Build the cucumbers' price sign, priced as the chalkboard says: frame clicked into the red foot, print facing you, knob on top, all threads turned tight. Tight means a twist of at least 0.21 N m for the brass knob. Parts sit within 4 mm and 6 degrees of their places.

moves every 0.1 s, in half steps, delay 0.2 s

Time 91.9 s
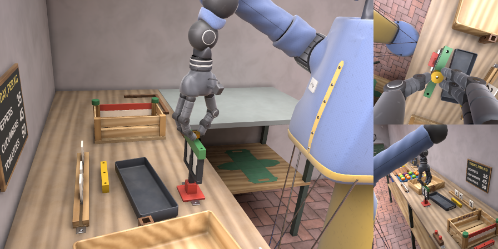C522 R512586454500600500416500446018t500479675i515521677m485518677e509471559

hold
Rt500512496i500490497m500493498
R504496494500494500500t500504499i500497499m500498499
R504498494500486500500t500499500i500501500m500501500
R505498496500476500500t500498500i500502500m500502500
R503498497500458500500t500497500i500503500m500503500
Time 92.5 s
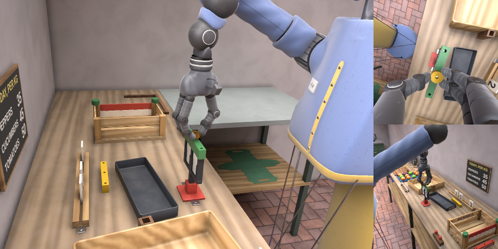C522 R512586454500600500414500449020t500478676i515521678m485519677e509472559

R503498497500440500500t500497500i500504500m500504500e508486499
R501498497500422500500i500503500
R501496497500410500500t500497500i500502500m500504500e512478497
R502498499500406500500i500502500
R501498497500404500500t500498500m500503501e514478496
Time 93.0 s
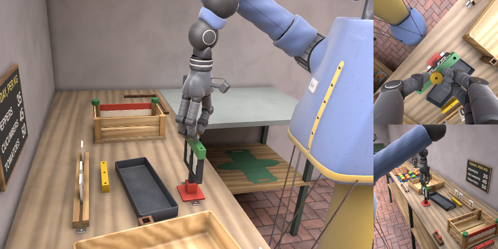C522 R512586454500600500453500412028t500474676i515526678m485524677e511469558

R499498498500404500500
R501496497500404500500t500499500e515478496
R501498497500404500500
R501498497500404500500e517476493
R501498497500404500500
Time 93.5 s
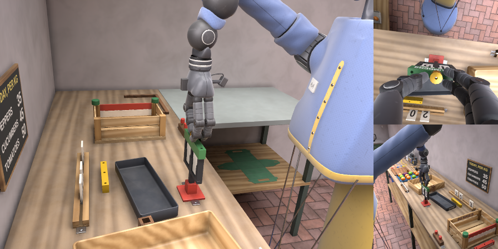C522 R511586454500600500541500409033t500472676i515527678m485527678e515462557

R501496497500404500500e518476490
R503498497500404500500
R503498497500404500500e519476489
R503498497500404500500
R503498497498404501500e519476489
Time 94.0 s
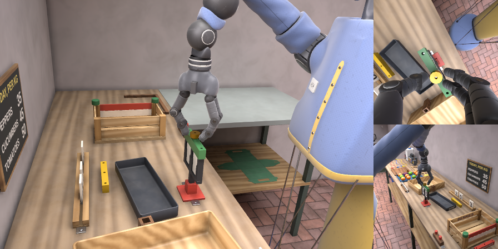C522 R511586453500600500597500478033t500471676i515527678m485527678e520455554

R503498497498404501500
R503498497500404500500e520476487
R503498497500404500500
R506498498500404500500e522478486
R504498498500404500500
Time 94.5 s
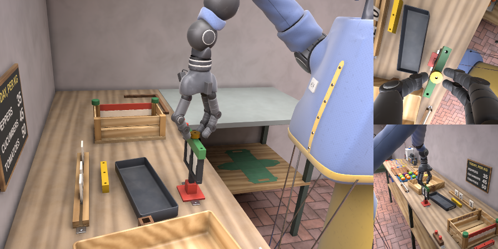C522 R511586453500600500577500564033t500471676i515527678m485527678e526447550

R504498498500404500500e523476483
R504496498500404500500
R506496498500404500500e524478485
R504498498498404501500e526478484
R504498498497402499500
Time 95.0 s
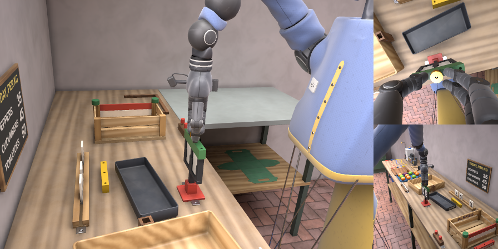C522 R512586453500600500496500600033t500471676i515527678m485527678e533440545

R503498501500400500500e526478480
R502498499500400500500
R504498498500412500500
R504498498500428500500e521486482
R502498499500456500500
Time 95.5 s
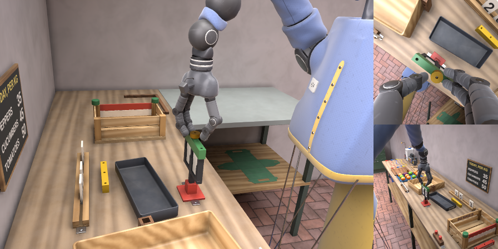C522 R512586453500600500417500556033t500471676i515527678m485527678e542434540

R502496499500484500500
hold
hold
R503500497500504500500t500502500i500498500m500497500
R503498497500510500500t500510500i500490500m500489500
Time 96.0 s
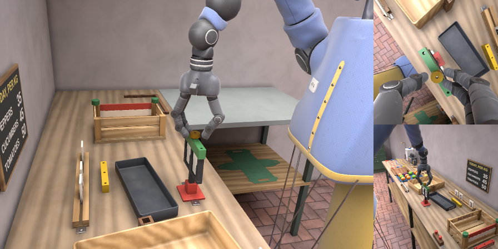C522 R512585453500600500405500532033t500471676i515527678m485527678e545431538

R501498497500518500500t500511500i500488500m500488500
R502498499500526500500t500504500i500497500m500497500
R504498498500544500500t500503498i500499499m500497498
R503500497500562500500t500510495i500494497m500493496e481516511
R500500496501580502500t500512495i500491496m500492496
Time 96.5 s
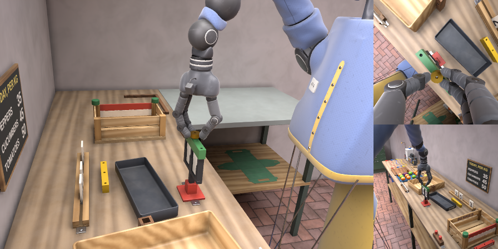C522 R512585453500600500412500548021t500477677i515521679m485520679e543432539

R500498496501594502500t500513495i500489496m500491497
R501496497500600500500t500514494i500488495m500490496e465528519
R501498497500600500500
R501498497502600499500t500516493i500486495m500489496
R502496499502600499500t500516494m500489497e471528514
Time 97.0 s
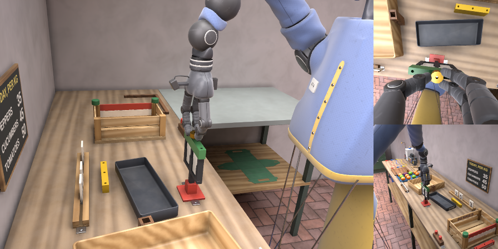C522 R512586453500600499476501597017t500480675i515520677m485517677e536438544

R500496500501600502500i500487496
R502496499501600502500e474526516
R502498499500600500500
R502498499502600499500e471530514
R503498501502598499500
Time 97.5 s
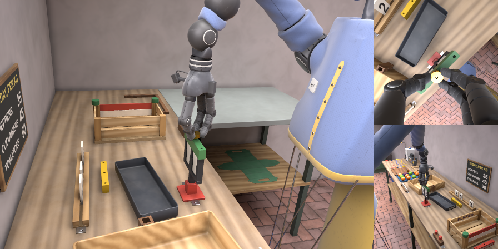C522 R511586453499600499565501576016t500479676i515519677m485517677e529445549

R504498500502596499500e477526512
R504498500500596500500
R504498500501594502500e478526509
R504498500502594499500
R504498500502596499500e478528509
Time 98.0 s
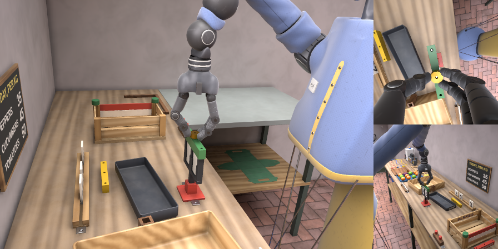C522 R511586453500600499600500493016t500479676i515519677m485517677e522453553

R504498500500596500500
R506498499500594500500e482526508
R506498499502594499500
R506498499502594499500
R507498497500596500500e482526508
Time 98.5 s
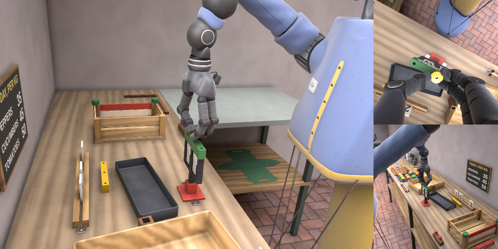C522 R511586454500600499556500417016t500480676i515519677m485517677e517459556

R507498497500596500500e485522506
R507498497500594500500e485526504
R507498497500594500500e483528505
R507498495500596500500e482528503
R507498495502592499500e484526503
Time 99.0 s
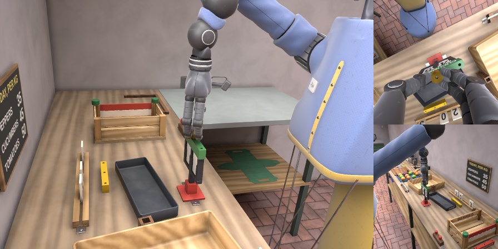C522 R511586454499600499469499405016t500480676i515519677m485517677e512466558

R507498495502580499500e487524499
R507498495500562500500e490518502
R505498496500534500500
hold
hold
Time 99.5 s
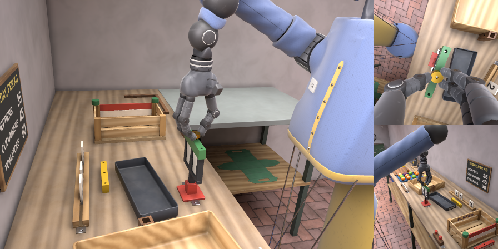C522 R512586454500600500414500449016t500480676i515519678m485517677e509472559

Rt500512495i500491496m500493497
R505498496500494500500t500503499i500497499m500498499
R505498496500486500500t500499500i500501500m500501500
R503498497500476500500t500498500i500502500m500502500
R503498497500458500500t500497500i500503500m500503500
R503498497500440500500t500496500i500504500m500505500e507488501
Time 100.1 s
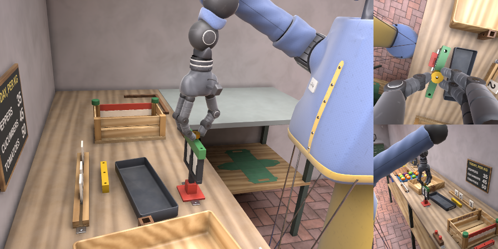C522 R512586454500600500415500447018t500479676i515521678m485518677e509472559

R501498497500424500500t500493500i500505500m500508500
R501498497500412500500m500508500e513480499
R501498497500408500500t500497500m500505500
R501498497500406500500m500501500e514478496
R499496498500406500500
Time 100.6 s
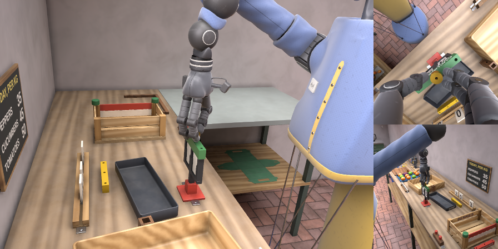C522 R511586454500600500460500408032t500471676i515526678m485527678e511468558

R501496497500404500500e514478496
R502498499500402500500
R501498497500402500500e517476493
R501498497500404500500
R501498497500404500500e518476490
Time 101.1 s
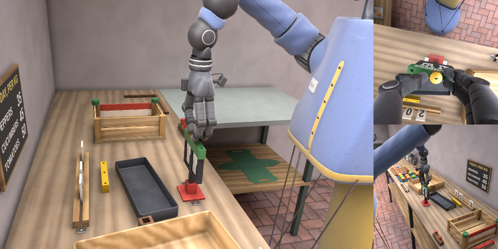C522 R511586454500600500548500412034t500471676i515527678m485528678e515461556

R502498495500402500500
R503498497500402500500e519476488
R503498497500402500500
R503498497500402500500e519476489
R503496497498402501500
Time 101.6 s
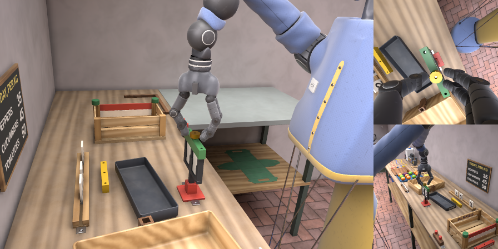C522 R511586453500600500599500486034t500471676i515527678m485528678e521454553

R503498497500402500500e521474489
R504498498500402500500
R506498498500404500500e524476485
R504498498500404500500
R504498498500402500500e523476483
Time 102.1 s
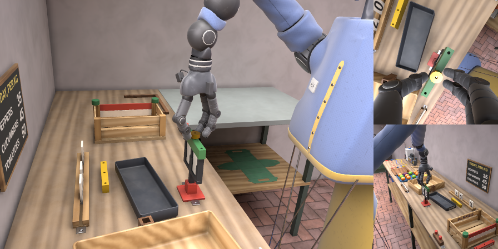C522 R511586453500600500570500571034t500471676i515527678m485528678e527446549

R504498498500402500500
R504498498500402500500e524478485
R504498498497402499500e526478484
R504496498499402498500
R502496499500404500500
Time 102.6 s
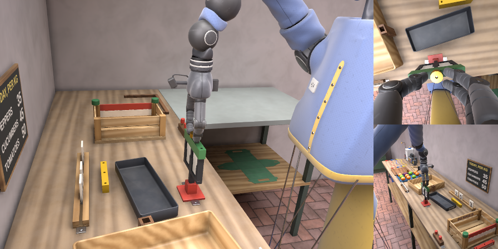C522 R512586453500600500484500599034t500471676i515527678m485528678e535439544

R504498498498404501500e526480480
R503498501498402501500
R503498501500402500500
R502498499500406500500e526484476
R502498499500420500500
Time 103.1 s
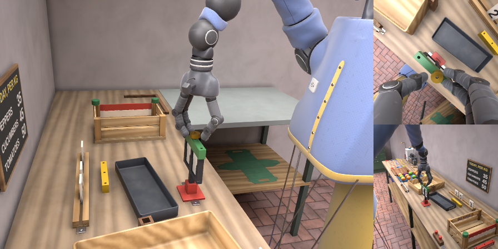C522 R512586453500600500411500546034t500471676i515527678m485528678e543432539

R504498498500440500500
R502498499500468500500
hold
hold
hold
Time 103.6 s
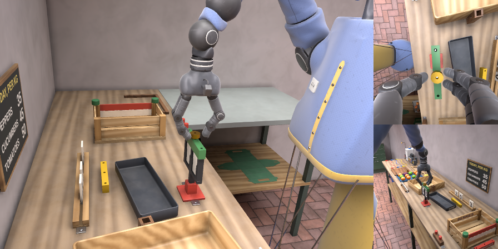C522 R512586453500600500401500484034t500471676i515527678m485528678e549429535

R504498498500504500500t500504500i500495500m500495500
R504498498500510500500t500510500i500489500m500489500
R503498497500518500500t500510500i500489500m500489500
R503498497500526500500t500504500i500501500m500498500
R503498497500544500500t500502498i500497498m500498498
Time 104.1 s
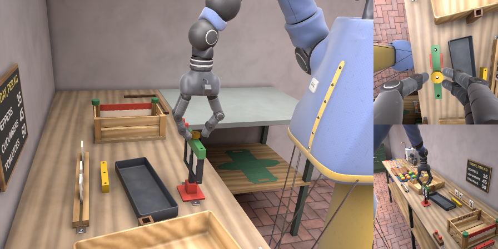C522 R512586453500600500401500487027t500475676i515523678m485524678e549429535

R503500497500562500500t500511494i500491495m500491495e480514509
R503498497502580499500t500519491i500483493m500484493
R503498497503592501500
R501498497501598502500t500518492i500484494m500485495
R501496497500600500500t500518493e468526522
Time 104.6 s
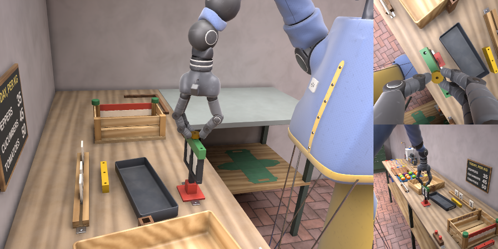C522 R512586453500600500407500536017t500480674i515520677m485519676e544432538

R501496497500600500500i500484495m500486496
R501498497501598502500
R502498499500598500500e469526518
R502498499500600500500
R504498498502600499500
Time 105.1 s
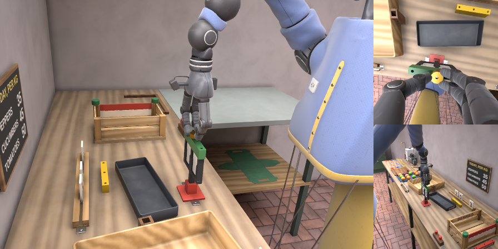C522 R511586453500600500474500596016t500480675i515519677m485518677e535439545

R502498499502598499500e471530514
R502498499500598500500
R504498498501600502500e473530514
R504498498502600499500
R504498498502598499500e474528511
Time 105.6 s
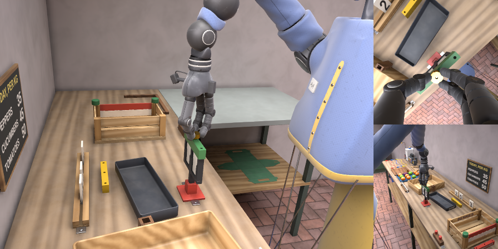C522 R511586453500600499563501578016t500480675i515518677m485517677e528446550

R504498498500598500500t500520491m500488495
R504498498500598500500e476528510
R504498500502596499500
R504498500502594499500
R506498498500594500500e479528511
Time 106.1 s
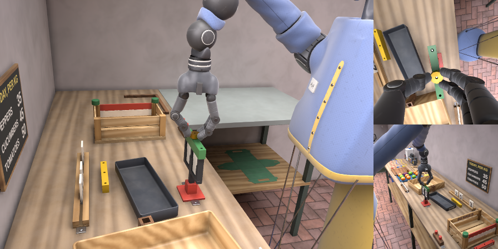C522 R511586453500600499600500495016t500480675i515518677m485517677e521453554

R506498498500594500500
R506498498502596499500e481528506
R506498498502596499500
R506498498501594502500e482526508
R506498498500594500500
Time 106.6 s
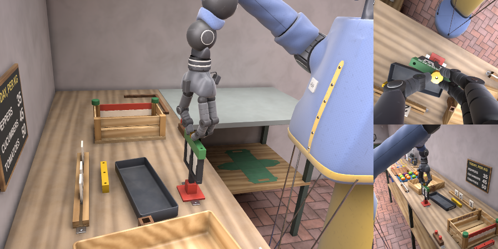C522 R511586454500600500558500418016t500480675i515518677m485517677e516460556

R506498498500592500500e483526507
R506498498500590500500
R505498496500584500500e486522504
R503498497500574500500
R503498497500564500500
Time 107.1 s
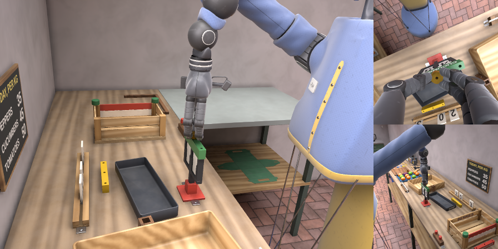C522 R511586454500600500474499404016t500480675i515517677m485518677e511467558

R503498497502552499500
R501498497502536499500i500487495m500484494
R501498497500518500500
hold
hold
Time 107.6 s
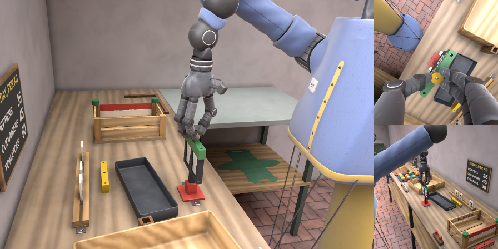C522 R512586454500600500428500430016t500480675i515517677m485520677e509471559

Rt500516494i500490496m500487496
Rt500506498i500496499m500495499
Rt500499500i500501500m500501500
Rt500498500i500502500m500502500
Rt500497500i500503500m500503500
R502498499t500497500i500504500m500504500
Rt500490500i500513500m500509500
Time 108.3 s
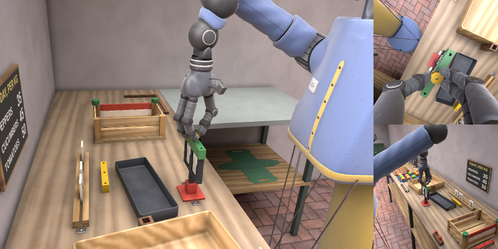C522 R512586454500600500427500432020t500477676i515518677m485521677e509472559

Ri500514500
Rt500494501i500511501
Ri500503501
hold
R503486497i500498500m500501501e506490499
